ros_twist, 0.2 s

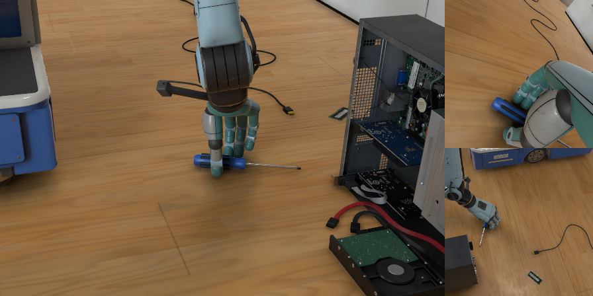R 347 559 18, 0 0 -100, -90 43 0, 43, tips 18 25 148, 25 86 149, 4 86 149, -15 87 145, -33 89 130. Camera 1283 236 573, -83 29 -47, 32 95 3

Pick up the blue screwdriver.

twist: {linear: {x: 0.000, y: 0.000, z: 0.000}, angular: {x: 0.00, y: 0.00, z: 0.00}}
gripper: {position: 0.032}
thumb: {thumb_x: 0.000, thumb_y: 0.021, thumb_z: 0.000}
index: {index_x: 0.000, index_y: -0.018, index_z: 0.000}
middle: {middle_x: 0.000, middle_y: -0.020, middle_z: 0.000}
ring: {ring_x: 0.000, ring_y: -0.024, ring_z: 0.000}
little: {little_x: 0.002, little_y: -0.013, little_z: 0.000}
